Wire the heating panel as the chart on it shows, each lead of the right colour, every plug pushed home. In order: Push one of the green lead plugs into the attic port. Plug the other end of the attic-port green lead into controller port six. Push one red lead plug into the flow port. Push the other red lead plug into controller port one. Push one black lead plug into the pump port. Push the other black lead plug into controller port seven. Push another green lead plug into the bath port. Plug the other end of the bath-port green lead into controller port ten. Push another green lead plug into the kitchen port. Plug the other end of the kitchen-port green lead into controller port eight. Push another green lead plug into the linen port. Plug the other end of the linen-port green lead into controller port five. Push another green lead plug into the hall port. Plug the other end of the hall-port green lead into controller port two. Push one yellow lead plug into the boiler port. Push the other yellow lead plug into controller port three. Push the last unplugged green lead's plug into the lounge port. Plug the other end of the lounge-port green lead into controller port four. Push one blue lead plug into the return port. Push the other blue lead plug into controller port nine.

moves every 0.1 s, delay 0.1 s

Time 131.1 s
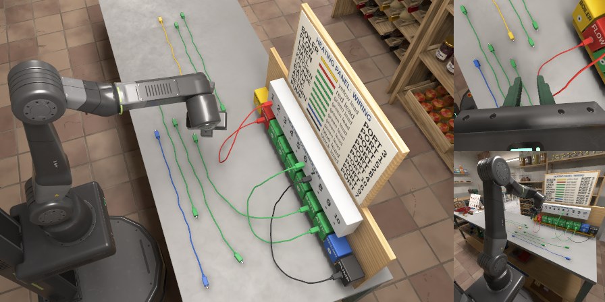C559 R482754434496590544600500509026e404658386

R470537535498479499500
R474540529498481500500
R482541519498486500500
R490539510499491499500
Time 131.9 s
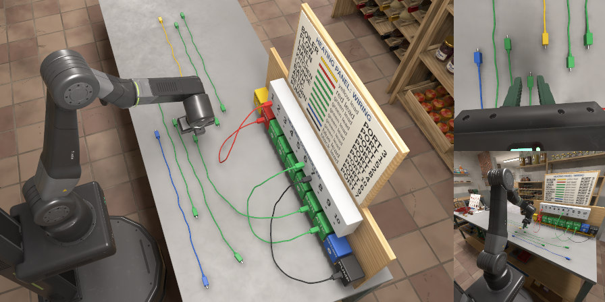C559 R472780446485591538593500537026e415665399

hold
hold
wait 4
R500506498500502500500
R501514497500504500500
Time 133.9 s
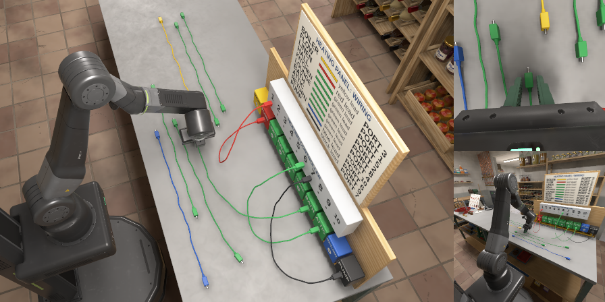C559 R473793444488591539595500530013e422669402

hold
hold
R495487497500501500500
R492474493500504499500
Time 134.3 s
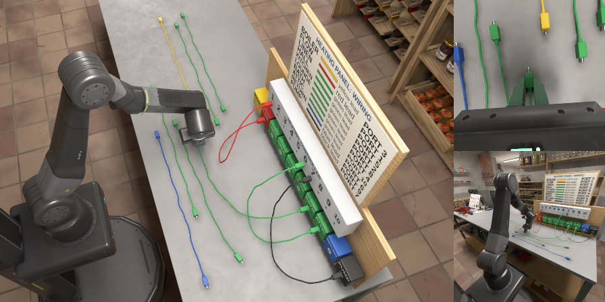C559 R472790444489591539596500528013e420668401

R494465481500508499500
R501463468500512500500
R511471455500515501500
R519482447500516500500
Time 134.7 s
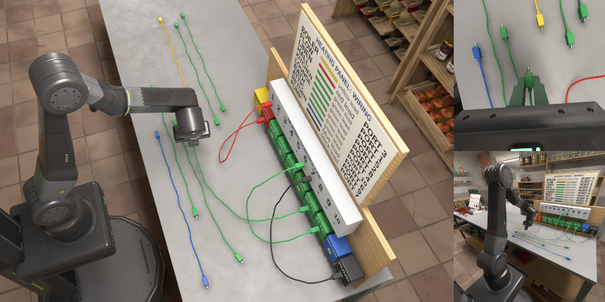C559 R473777431495591540599500512013e409660390

R523487444500516500500
R524488444500517500500
R524488444499517500500
R524487443499517500500
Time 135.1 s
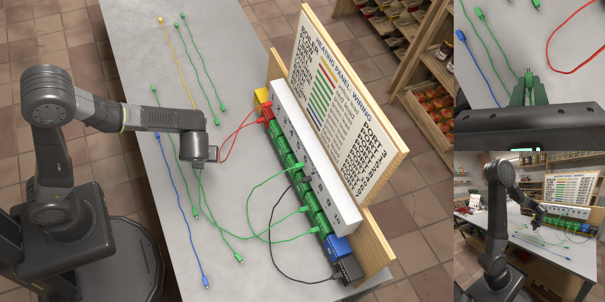C559 R483772407505591541599500487013e408659381

R524487443500517500500
R523488443500517500500
R523488444499517500500
R523488444499517500500
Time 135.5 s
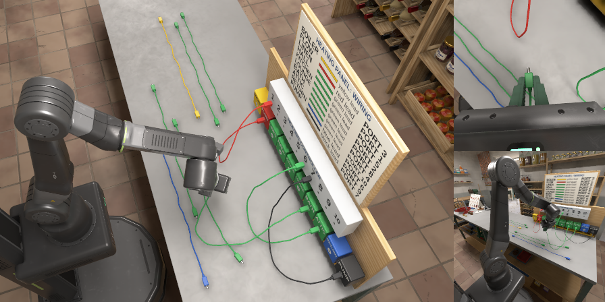C559 R494766382515591538593500462013e410659373

R524488443499516500500
R524488443500516499500
R523488444500517500500
R523487443499517500500
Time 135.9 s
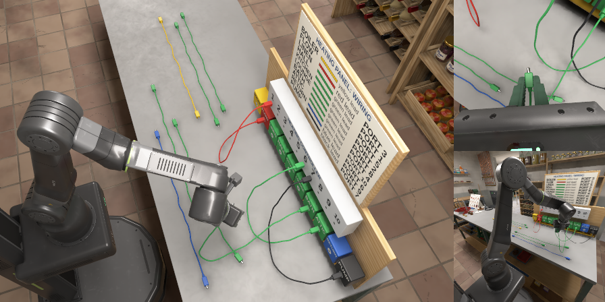C559 R505761357524591533580501440013e414661365

R523487444499517500500
R525485446500517499500
R532479458500518499500
R540472474499519500500
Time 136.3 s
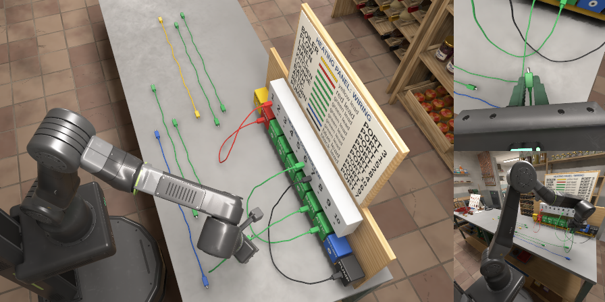C559 R517754334532591526562501421013e421665358

R545466493499519500500
R548465507499517499500
R550470514500515499500
R552479516500512499500
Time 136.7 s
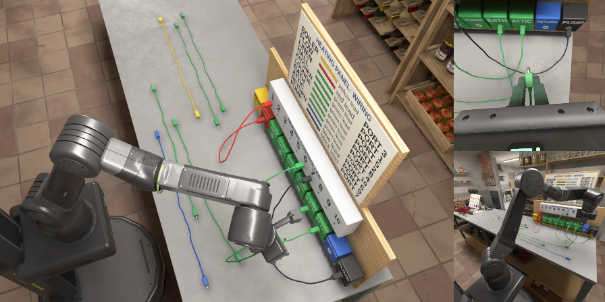C559 R538740334537592516540500408013e431670359

R548493515500507499500
R540504514500503499500
R529508511
R520506509
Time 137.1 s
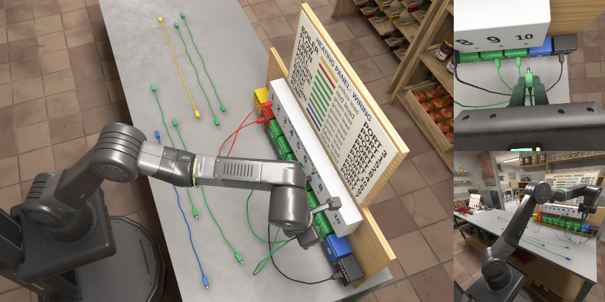C559 R556741340538592513533500406013e445681361

R509503505
hold
hold
R499499500
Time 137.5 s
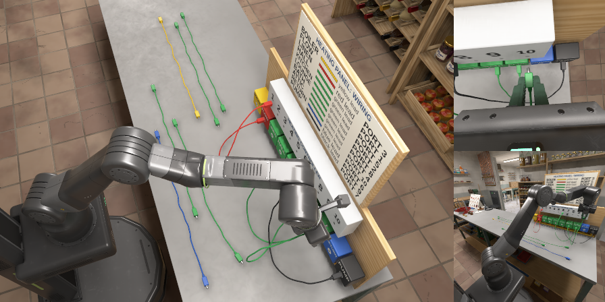C559 R559741341538591513533500406013e447683362

hold
hold
R504499502
R509499504
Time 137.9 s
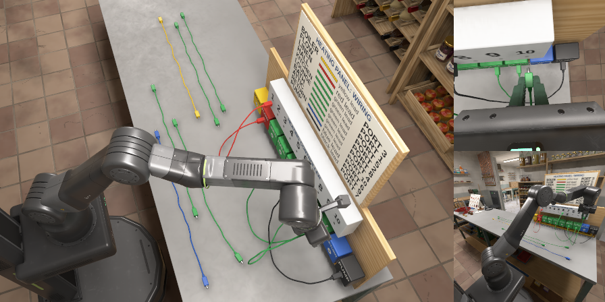C559 R560741341538591514533500406013e448684362

R509500504
R506498504
R505498503
R505498503
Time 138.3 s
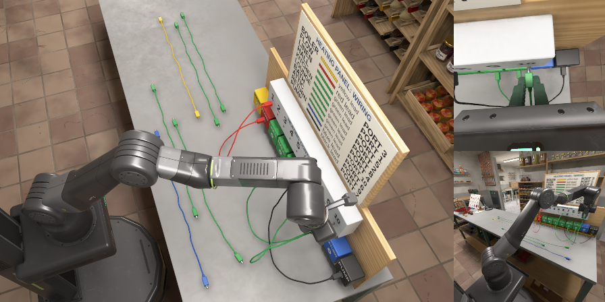C559 R563742343538591514533500406013e452688362

R506499502
R507499503500501498500
R508499503
R509499503501500497500
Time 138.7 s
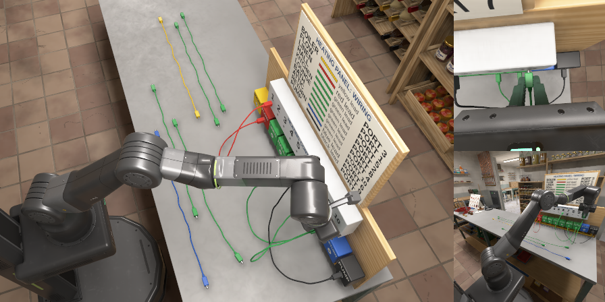C559 R565742343538592513533500406013e454690362

hold
R505499501
hold
hold
R503499500500501499500
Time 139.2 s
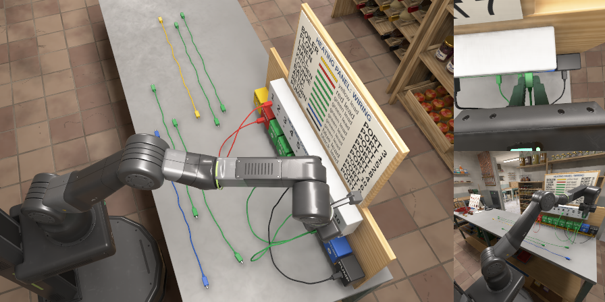C559 R566742344538591514534501406013e455691362

R500499500499501500513
hold
hold
hold
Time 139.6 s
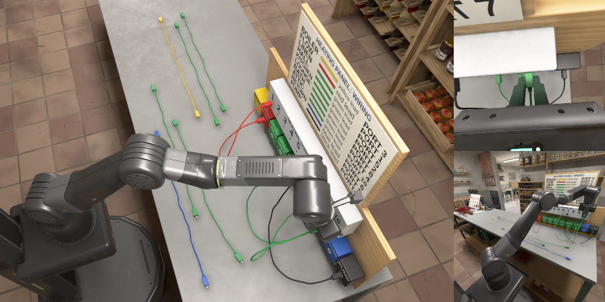C559 R566741344538592513533500406026e455691362

R499500500500500499500
hold
R497497500
R495492499
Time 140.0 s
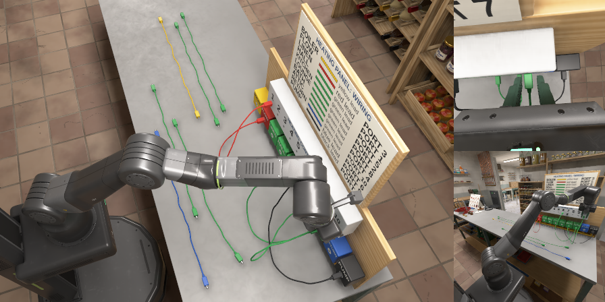C559 R566741343538591514533500406026e454690362

R489484497
R478476494500501500500
R468474492500504499500
R462490494501513497500
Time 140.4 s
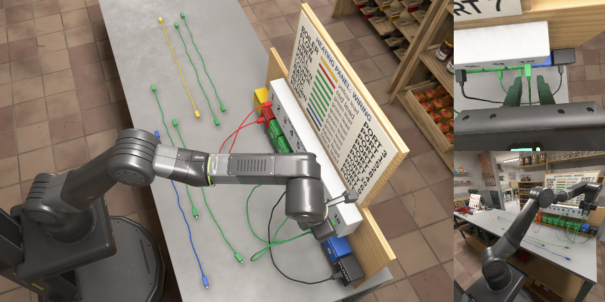C559 R558733341539591513530500405026e446681362

R459510496501522496500
R458523499500526495500
R458528500500528495500
R458530500499529495500
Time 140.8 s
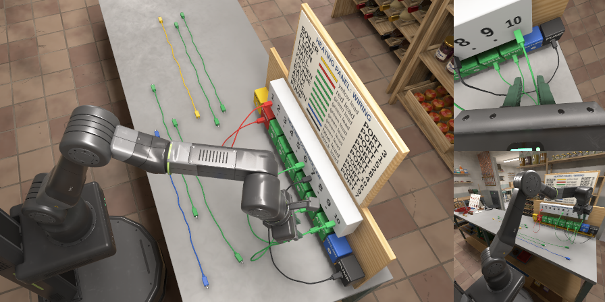C559 R540741339548588497494501400026e426667366

R458531499498530495500
R458530499498529495500
R459530499498529495500
R460531499497528495500
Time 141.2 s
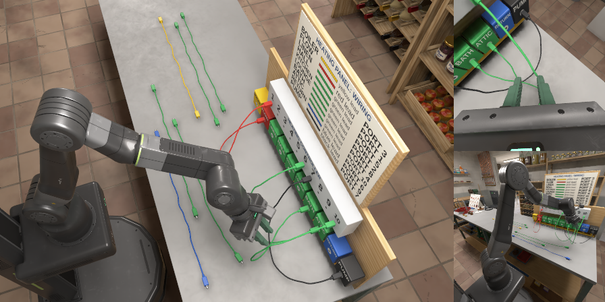C559 R522755339548584473452500413026e416661371

R462533500497527495500
R469536500497523496500
R480540499498516497500
R490538499499510498500
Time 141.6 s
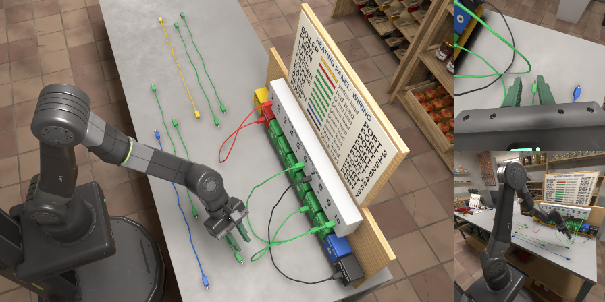C559 R510771339541579455426500433026e419663373

R496530499500505499500
R498518500500502500500
R498507500500501500500
R499500500
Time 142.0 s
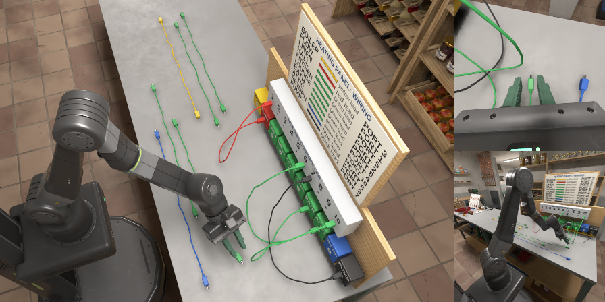C559 R509780338539579453423500437026e426666372

hold
hold
R500506500500503500500
R500513500500505500500
R500519500500505500500
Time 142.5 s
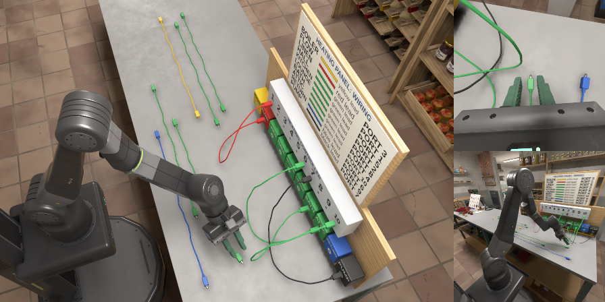C559 R509783338537579451420500440026e428668373

R499520499500505500500
R498519499
R499515500500501499500
R499510500
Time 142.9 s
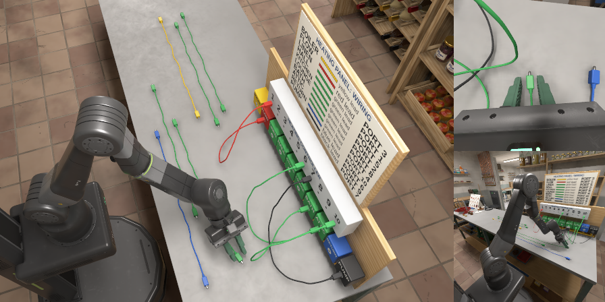C559 R509791338535579450418500443026e435672372

R499506500
R498503501500500500500
hold
hold
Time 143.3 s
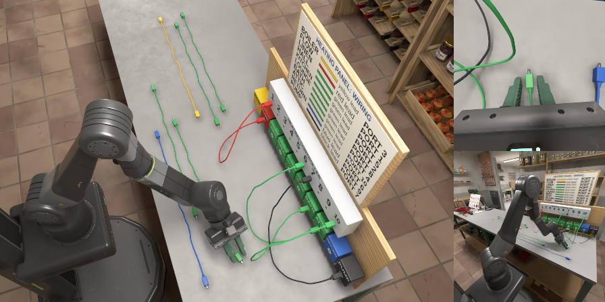C559 R509793338535579449417500444026e436673372

R499499500500500500474
hold
hold
hold
hold
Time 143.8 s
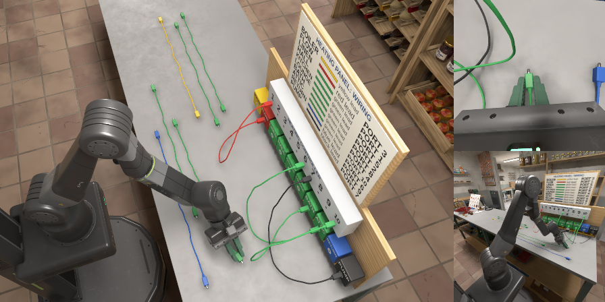C559 R509793338535579449417500444013e436673372

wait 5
R499498501
hold
hold
hold
R499487500
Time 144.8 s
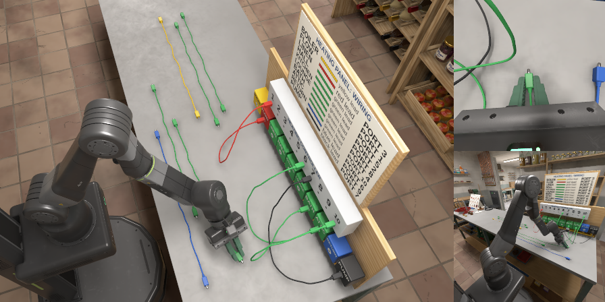C559 R509793338535579449417500444013e436673372

R499472500500498500500
R499456501500497500500
R499447504500495500500
R501448515500487500500
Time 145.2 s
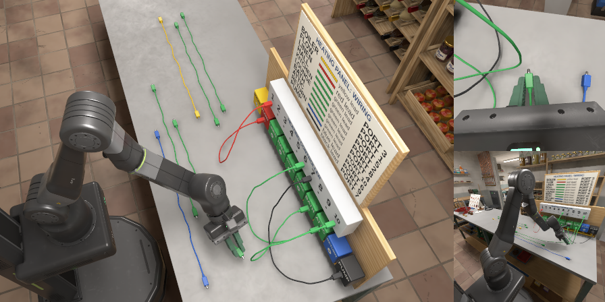C559 R509776339537579452420501439013e423665374

R503454527499479500500
R503465535499474500500
R503474539500472500500
R503478541500471500500
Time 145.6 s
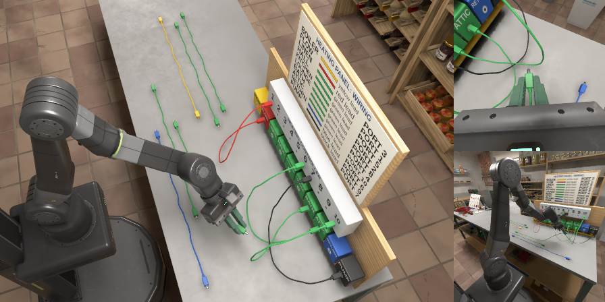C559 R510760353552579467447500415013e408658376

R503478542500471500500
R502478541501471500500
R502479541501470500500
R506484543500470500500
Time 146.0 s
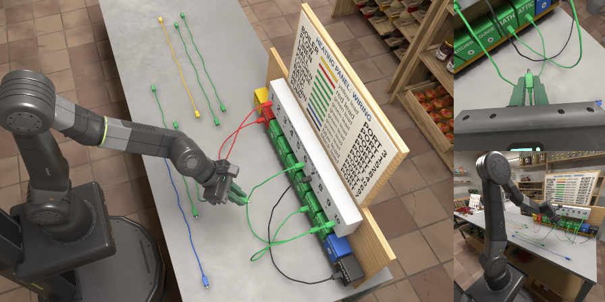C559 R512751371561579494489501401013e398656377

R511492545499471500500
R520506545500473500500
R528520541500477501500
R533535530500486501500
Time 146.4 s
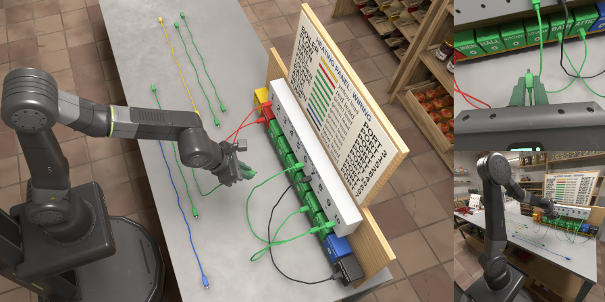C559 R520753390559579517528500404013e406658379

R533544519500494500500
R531542513
R528534510
R522523507
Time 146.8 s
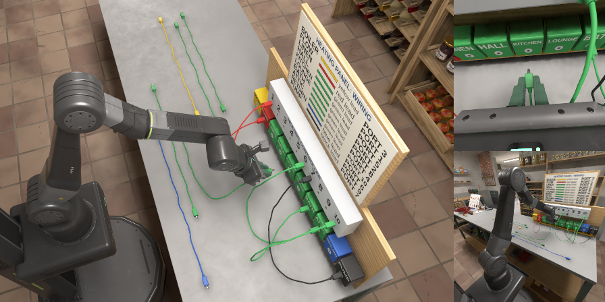C559 R534770397558579520533500406013e426667384

R517514505
R509506503
hold
hold
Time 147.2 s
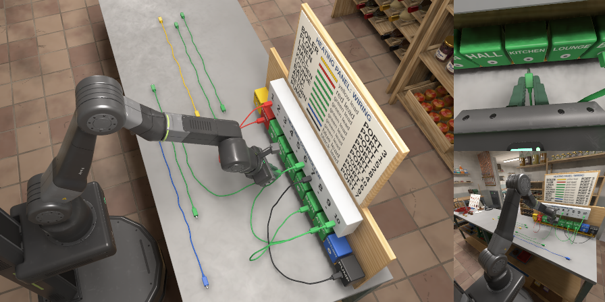C559 R539773399558579520533500405013e431671386

hold
hold
R499500499
hold
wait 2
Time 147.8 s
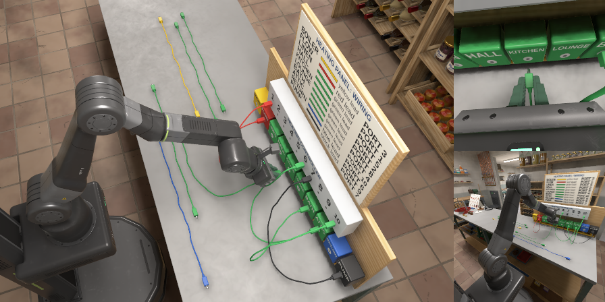C559 R539774398558579520533500405013e431671386

R505499501
R510499503
R509500503
R507499503
R505498502
